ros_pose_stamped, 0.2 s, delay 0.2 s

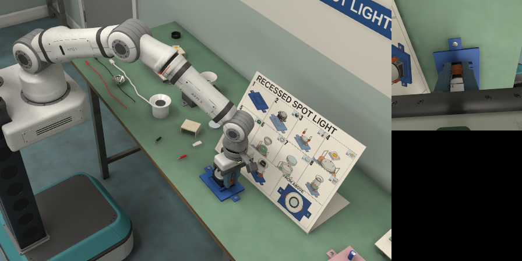R 341 -648 48, -1 0 -100, -99 10 1, 18. Camera -342 -1278 1086, 48 56 -67, 78 -62 4
pose: {position: {x: 0.3413, y: -0.6482, z: 0.0477}, orientation: {x: 0.670, y: -0.742, z: -0.003, w: 0.003}}
gripper: {position: 0.0179}

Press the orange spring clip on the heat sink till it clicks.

pose: {position: {x: 0.3415, y: -0.6485, z: 0.0599}, orientation: {x: 0.670, y: -0.742, z: -0.003, w: 0.003}}
gripper: {position: 0.0000}
